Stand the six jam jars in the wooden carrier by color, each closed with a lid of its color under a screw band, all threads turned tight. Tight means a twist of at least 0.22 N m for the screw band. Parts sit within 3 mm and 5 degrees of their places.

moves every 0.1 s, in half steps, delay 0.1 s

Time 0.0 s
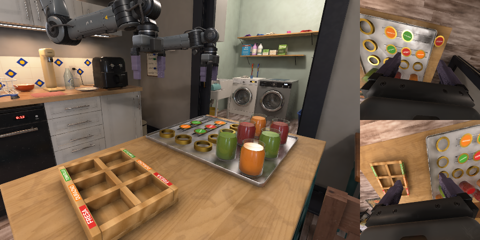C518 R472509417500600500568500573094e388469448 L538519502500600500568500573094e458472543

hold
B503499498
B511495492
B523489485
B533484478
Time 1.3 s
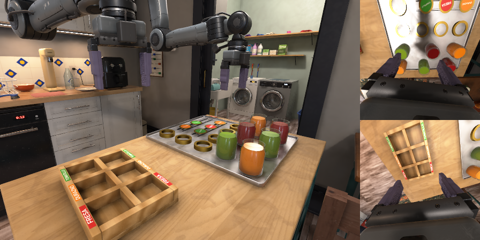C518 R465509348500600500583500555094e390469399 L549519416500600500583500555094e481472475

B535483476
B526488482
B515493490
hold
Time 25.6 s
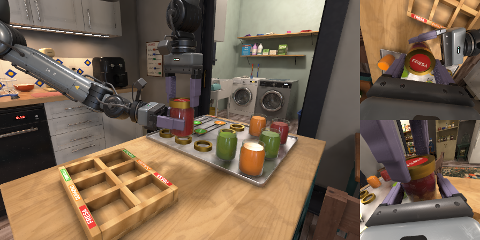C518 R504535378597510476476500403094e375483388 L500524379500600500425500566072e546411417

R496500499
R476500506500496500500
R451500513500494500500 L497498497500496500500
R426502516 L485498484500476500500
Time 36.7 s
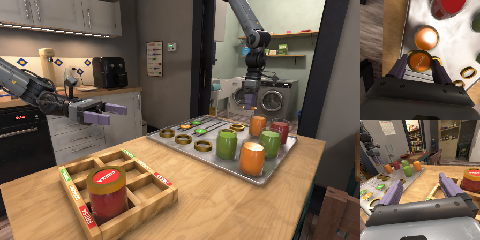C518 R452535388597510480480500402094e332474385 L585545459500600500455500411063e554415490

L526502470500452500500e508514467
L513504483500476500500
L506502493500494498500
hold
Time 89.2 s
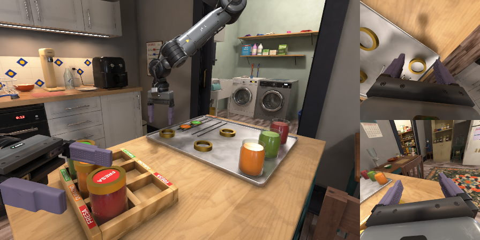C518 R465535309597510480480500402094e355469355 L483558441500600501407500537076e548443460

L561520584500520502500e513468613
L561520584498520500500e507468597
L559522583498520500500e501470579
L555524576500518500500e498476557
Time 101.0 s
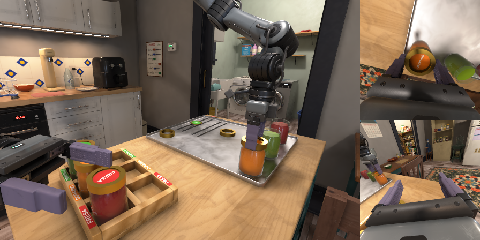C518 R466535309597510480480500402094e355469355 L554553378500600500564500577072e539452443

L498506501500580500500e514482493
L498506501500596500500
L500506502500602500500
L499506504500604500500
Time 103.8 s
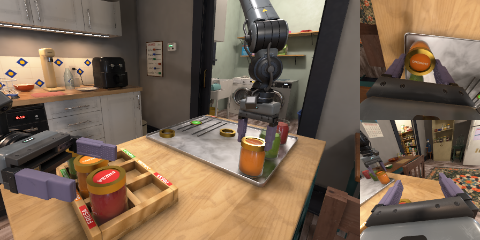C518 R466535318597510480480499402094e352470358 L553554378500600500434500576072e547426425

R512500598 L479456501500476500500
R514498599 L459450498500448500500
R514500599 L443450498500424500500
R518500599 L436456500500408502500
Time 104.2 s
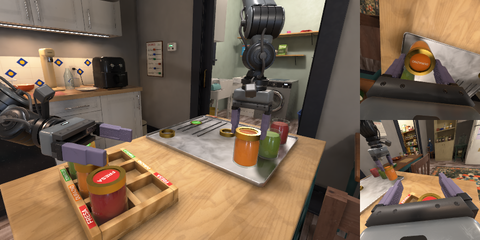C518 R469535340597510480480500402094e348473365 L545544378501600500412501547072e551422431

R523500599 L434462502500402502500
R523500599 L432464501500400500500
R527500596 L430466501502400500500
R534500595 L432466501500400502500
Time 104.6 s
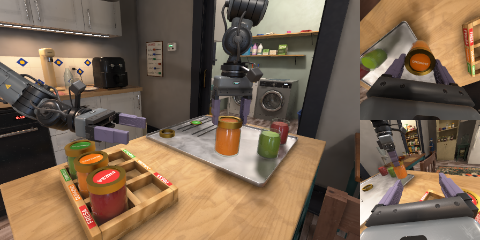C518 R474535362597510480480500402094e349477374 L530536378500600500404500473072e552424434

R543500589 L434468500500400500500
R554500580 L432468499500400500500e492510490
R570500549 L430468499500402502500e492504483
R583500521 L434470500500404502500e490508483
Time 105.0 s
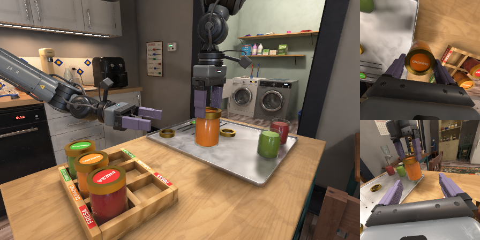C518 R486535379597510480480500402094e359481383 L514529378500600500449500414072e550427433

R584500501 L438472501500402500500e486516482
R571500489 L442474500500402500500e486516482
R550500488 L452480500500420500500e489500477
R535500490500500500466 L467486500500442500500e493492478
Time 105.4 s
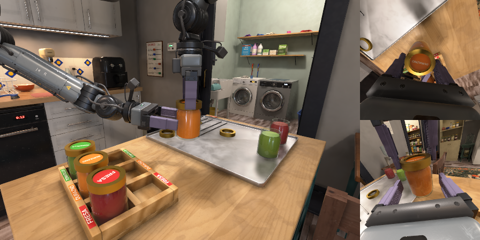C518 R502535378597510480480500402094e373482385 L502524379500600500517500401072e548429429

R517500496 L482490499500468502500e497494489
L494496500501488502500
R500500500
hold
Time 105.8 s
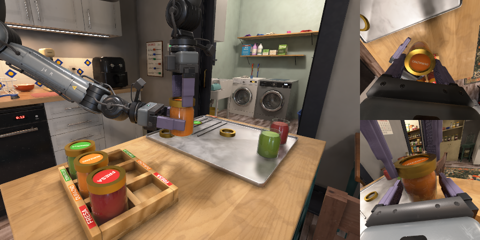C518 R504535378597510480480500402085e375482385 L499523379500600500531501405072e547428427

hold
hold
hold
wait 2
L500498498498542500500
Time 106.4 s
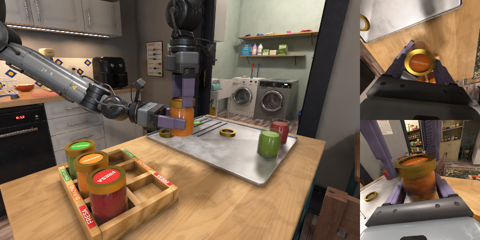C518 R504535378597510480480500402072e375482385 L499523379500600501531501405072e547428427

L500498498498582500500
L500498500498594500500
L500498500498594500500e502480490
L500498500500594500500
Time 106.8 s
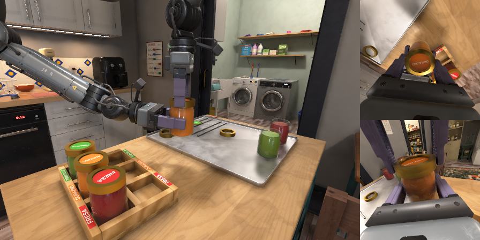C518 R504535378597509480480499402072e376482385 L499523379500600500465500406072e547425426

L500498498500596500500
L500498498498596500500
L502498500498594500500
L502498500500594500500e499478487
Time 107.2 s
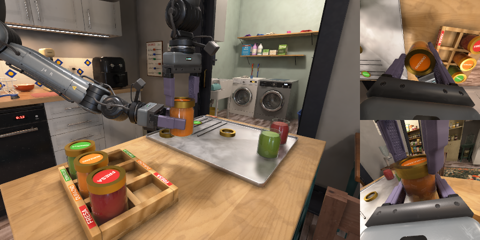C518 R504535378597510480480500402072e375482385 L499524379500600500411500454072e548422424

L500498498500596500500
L500498498500596500500
L500498500500596500500
L502498500500594500500e498474485
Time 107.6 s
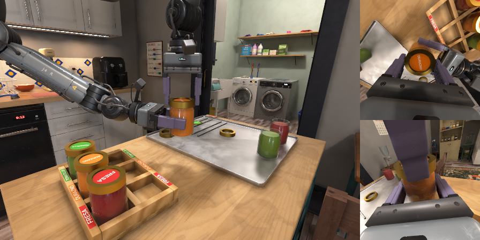C518 R504535378597509480480500402072e376482385 L500524379500600500403500526072e547418421

L502498500500594500500
L502498499500596500500
L500498498500592500500
L500498498500568500500
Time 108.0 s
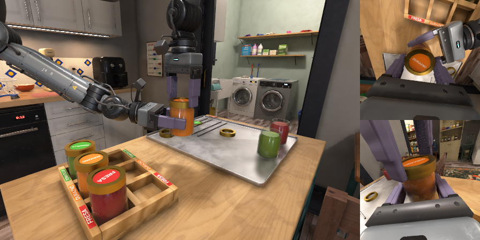C518 R504535378597510479479500402072e376482385 L500524379500600500444500583072e547413418

L502498500500544500500
L502498500500532500500
L500498500500526500500
L500498500500518500500
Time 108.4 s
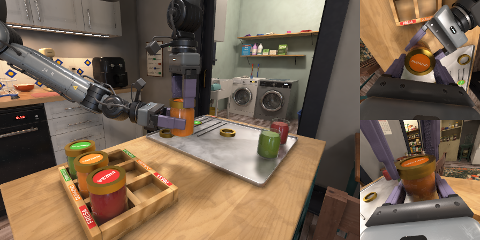C518 R504535377597510477477500403072e376482386 L500524378500600500466500594072e546411417

R500500500500500500500 L500496500500500500500
hold
hold
hold
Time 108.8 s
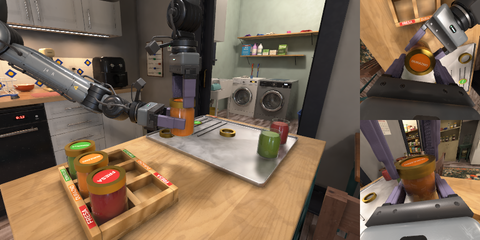C518 R504535377597510477477499403071e376482386 L500524378500600500466500594072e546411417

hold
L500498500500502500500
L500498498500512500500
R502500500500500500523 L500498500500522500500
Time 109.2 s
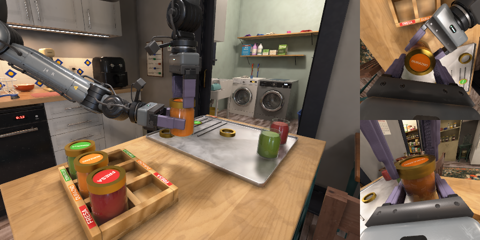C518 R504535377597510476476499403071e376483387 L500524378500600500468500595072e546411417

L501496502500520500500
L500496500
L500498498500510500500
L500498500
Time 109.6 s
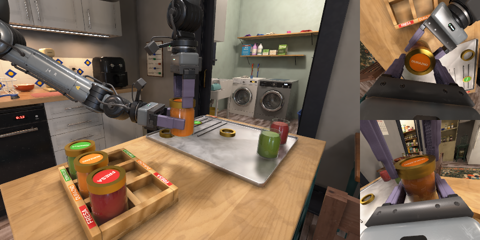C518 R504535378596510475475500403084e376483388 L500524378500600500477500597072e546411417

hold
R496500501500496500500
R474500506500494500500
R446500511502494500500 L500496498500498500500
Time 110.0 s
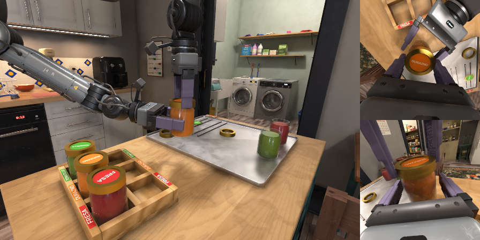C518 R502535378597510478478500402094e373482385 L500524379500600500478500597072e546411417

R418502512
R404500505500498500500
R410500471
R426500434 L497496497500496500500
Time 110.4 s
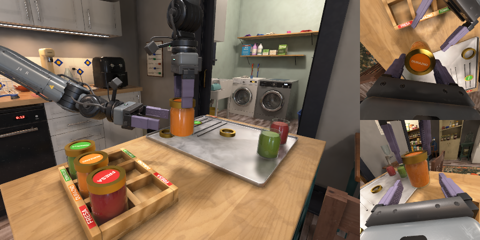C518 R482536377597511480480500402094e355480381 L500524379499600500477500597072e546411417

R449498409 L484492492500476500500
R461498400 L462490486500452500500
R469500395 L439494479500430500500
R473500394 L423498470500416500500
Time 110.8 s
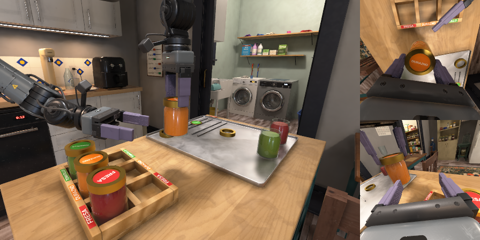C518 R472535355598510480480500402094e348476370 L492523376500600500445500584072e542414413

R477500393 L413500468500410500500
R481500394 L411502467500408500500
R486500393 L415504470500408500500
R488500394 L424504473500412500500
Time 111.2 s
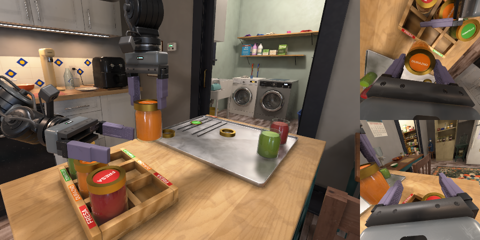C518 R468535332598510481480500402094e349472362 L472524368500600500404500529072e530424402

R490500401 L443502479498428500500
R491500411 L460500486498450500500
R496500433 L479500493500474500500
R498500452
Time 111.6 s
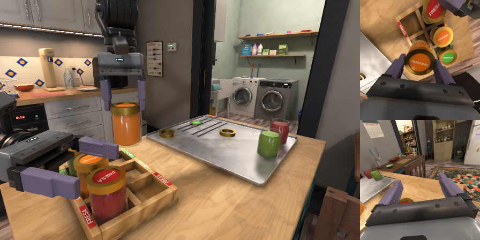C518 R466535312598510480480500402094e355470356 L463525365500600500401500489072e522429399

R498502475 L500496500500498500500
hold
hold
L502498500
hold
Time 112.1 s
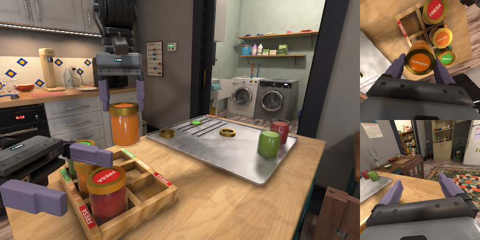C518 R466535309598510480480500402094e356469355 L463525365500600500401500488072e522429399

hold
hold
L500520500
L498548501502500500500e487520501
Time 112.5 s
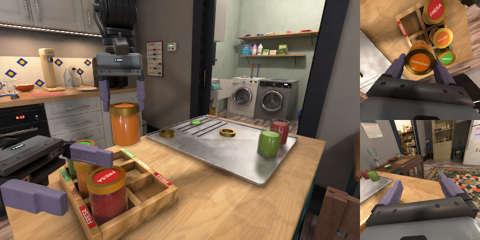C518 R466535309598510480480500402094e356469355 L463527365500600500401500488072e522430399

L498574501e479532503
L500586500e476542506
L500582502e476540506
L500566500
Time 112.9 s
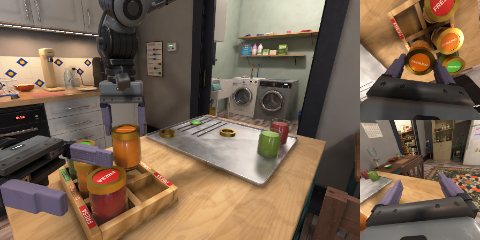C518 R466535309598510480480500402094e356469355 L463545365500600501401500488072e517439400

L500544498
L500532502
L500512500
L500500500
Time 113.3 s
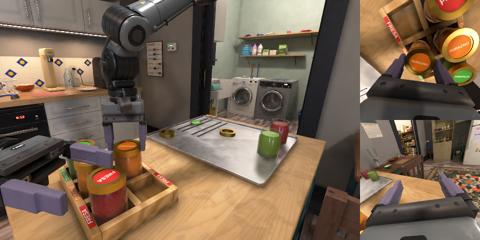C518 R466535309598510480480500402094e356469355 L463553365500600500401500488072e514443400

hold
hold
L502498500
L502500499
L502502499
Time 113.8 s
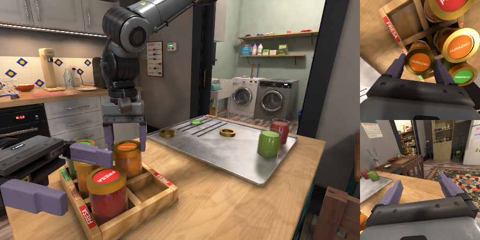C518 R466535309598510480480500402094e356469355 L463553365500600500401500488072e514443401

L500504500500500500510
hold
hold
hold
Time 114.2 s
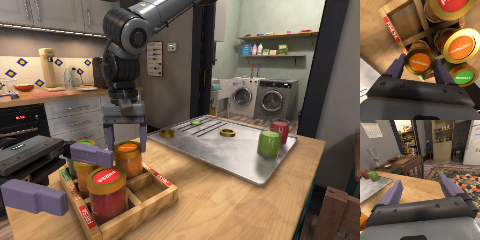C518 R466535309598510480480500402094e356469355 L463553365500600500401500488081e514443401

L500502500
hold
L500496500
L500482500
L502468500
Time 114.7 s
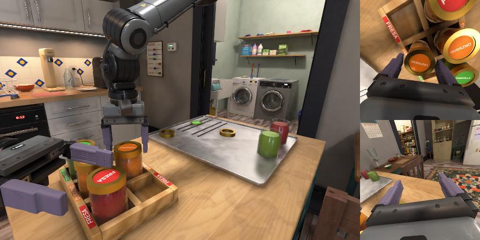C518 R466535309598510480480500402094e356469355 L463553365500600501401500488082e514442400

L505464505
L512468517500500500494
L526484546500504500500
L541502574500506502500
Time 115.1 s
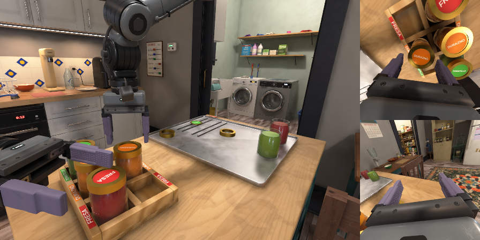C518 R466535309598510480480500402094e356469355 L465546368500600500401500488082e521439403

L550510587498510501500
L550510587498512501500
L548512586497512503500
L550512589497512503500
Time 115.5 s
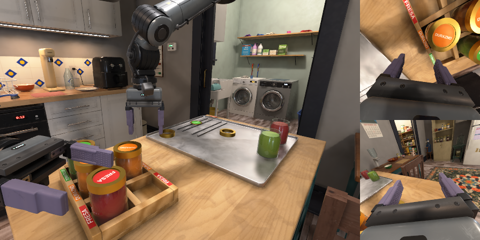C518 R466535309598510480480500402094e356469355 L476547387499600498400499496076e536438417

L552512589498512501500e555482568
L550512587498512501500
L550512587497512503500e547490592
L550514589497512503500e544496612
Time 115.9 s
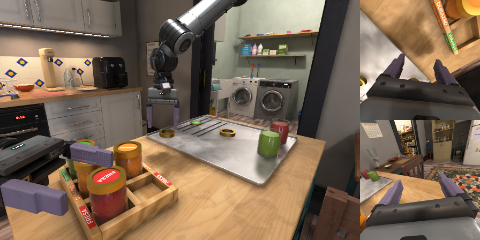C518 R466535309598510480480500402094e356469355 L487550407497600496400497506076e548435435

L550514589498514501500e536496620
L550514587498514501500e526492624
L550514587498512501500e520484618
L550512587496512501500e511478612
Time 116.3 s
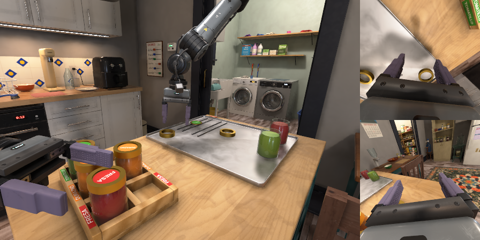C518 R466535309598510480480500402094e356469355 L498553427495600495401496516076e554433462

L550512587495512503500e505472602
L550514587495514503500e499470593
L550514587496514501500e495470583
L550514587498512501500
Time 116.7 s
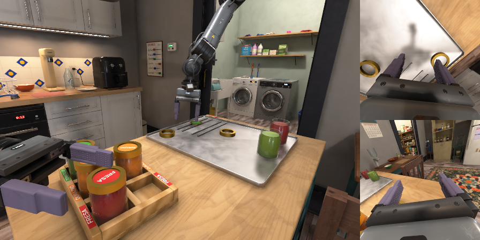C518 R466535309598510480480500402094e356469355 L509556446493599493403495525076e554426483

L550514587498512501500
L550512587496512501500
L550512589496512501500
L550514589496514501500
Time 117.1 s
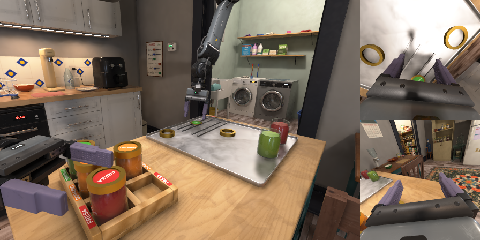C518 R466535309598510480480500402094e356469355 L520559466491599491406495534076e552420493

L550514587496512501500
L550514587496512501500
L550514587496512501500e491498520
L550514587498512500500e489508520
